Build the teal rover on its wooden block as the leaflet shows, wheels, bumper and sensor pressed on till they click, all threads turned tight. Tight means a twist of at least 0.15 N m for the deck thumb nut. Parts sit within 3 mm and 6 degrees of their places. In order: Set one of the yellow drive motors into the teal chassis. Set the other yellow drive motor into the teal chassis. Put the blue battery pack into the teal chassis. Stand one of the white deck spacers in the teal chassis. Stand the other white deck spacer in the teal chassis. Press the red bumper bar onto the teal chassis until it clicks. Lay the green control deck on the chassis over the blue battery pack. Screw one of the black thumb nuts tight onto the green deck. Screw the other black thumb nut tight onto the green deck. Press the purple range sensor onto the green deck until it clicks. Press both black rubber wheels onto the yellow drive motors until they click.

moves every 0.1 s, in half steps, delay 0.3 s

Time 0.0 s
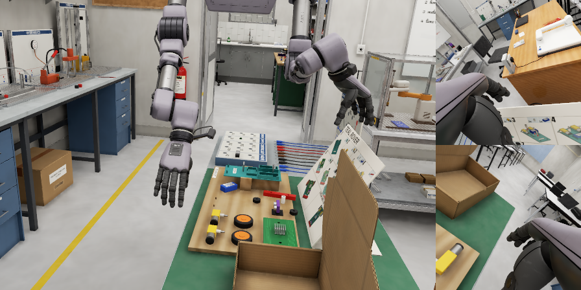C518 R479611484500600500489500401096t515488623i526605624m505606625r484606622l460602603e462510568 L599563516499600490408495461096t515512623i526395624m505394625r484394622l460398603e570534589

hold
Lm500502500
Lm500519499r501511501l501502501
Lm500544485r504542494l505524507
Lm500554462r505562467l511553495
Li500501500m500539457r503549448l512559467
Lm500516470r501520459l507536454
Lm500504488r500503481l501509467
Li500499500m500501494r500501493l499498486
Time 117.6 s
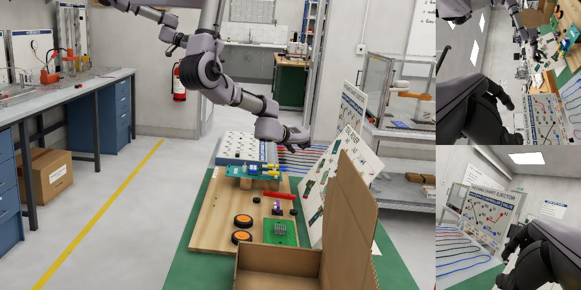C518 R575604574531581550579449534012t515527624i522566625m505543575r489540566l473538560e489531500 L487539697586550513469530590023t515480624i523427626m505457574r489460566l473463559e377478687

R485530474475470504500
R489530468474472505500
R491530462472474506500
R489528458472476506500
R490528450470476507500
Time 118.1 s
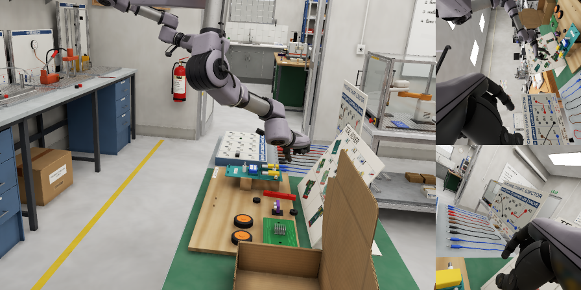C518 R571612568516591538564461567012t515527624i522566625m505543575r489540566l473538560e494530496 L487539697586550513469530590023t515480624i523427626m505457574r489460566l473463559e377478687

R493528448469478508500
R496530445469480508500
R497532447470484507500
R496544465481490504500
R499550488
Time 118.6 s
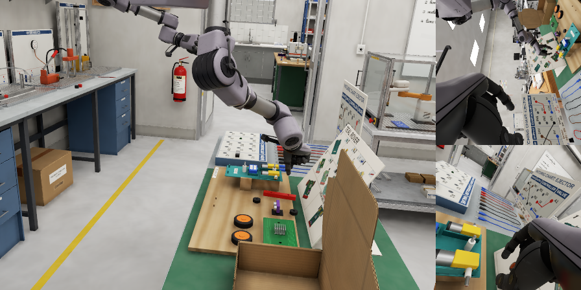C518 R568620555504599515549485586012t515527624i522566625m505543575r489540566l473538560e498529494 L487539697586550513469530590023t515480624i523427626m505457574r489460566l473463559e377478687

R498534501
R500512500
hold
hold
R502514503499498498500
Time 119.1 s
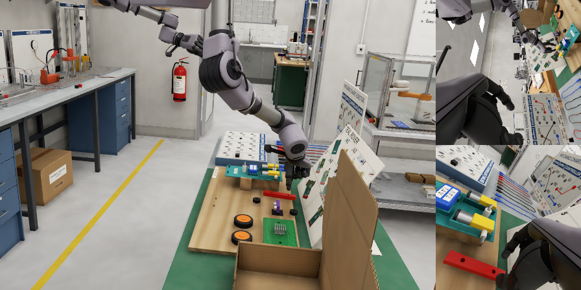C518 R567629549500600504544496590012t515527624i522566625m505543575r489540566l473538560e501531498 L487539697586550513469530590023t515480624i523427626m505457574r489460566l473463559e377478687

R504528505
R504536505
R501536502
R500530500
R500522500
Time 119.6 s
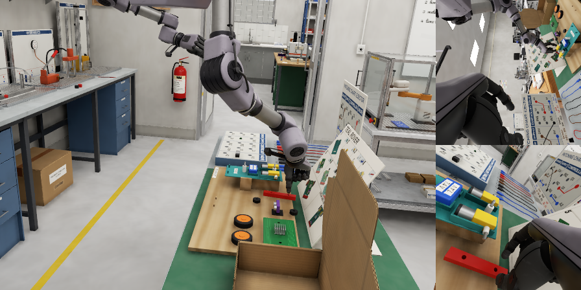C518 R568633549501600504543496590012t515527624i522566625m505543575r489540566l473538560e503533501 L487539697586550513469530590023t515480624i523427626m505457574r489460566l473463559e377478687

R500512500
R500504500
hold
Rt500504500i500498500
Rt500506500i500496500
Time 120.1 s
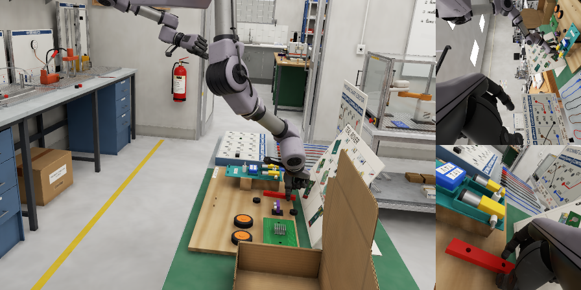C518 R568639549501600504543496590012t515527624i522566625m505543575r489540566l473538560e506534505 L487539697586550513469530590023t515480624i523427626m505457574r489460566l473463559e377478687

hold
Rt500505500i500496500
Rt500505500i500496500
Rt501505499i500496499
Rt502515495i499487495m500500497r500501498l500500498
